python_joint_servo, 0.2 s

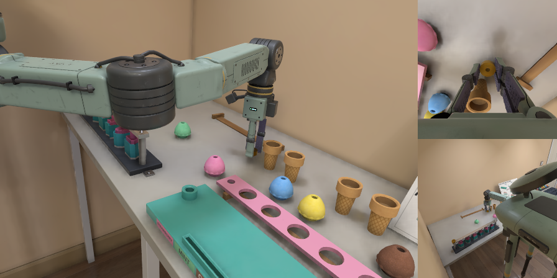R joints 60 92 -85 80 -89 95 -100, 785 -200 38, 0 0 -100, 86 50 0, 29. Torso joints 618. Base. Camera 265 -695 370, 55 73 -41, 81 -58 6
arm.servo_j([1.044, 1.603, -1.484, 1.403, -1.555, 1.663, -1.739])
arm.gripper.move(0.029)
torso.move(0.618)
base.move(0.000, 0.000, 0.000)

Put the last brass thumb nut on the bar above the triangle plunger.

arm.servo_j([1.098, 1.640, -1.443, 1.509, -1.511, 1.703, -1.798])
arm.gripper.move(0.000)
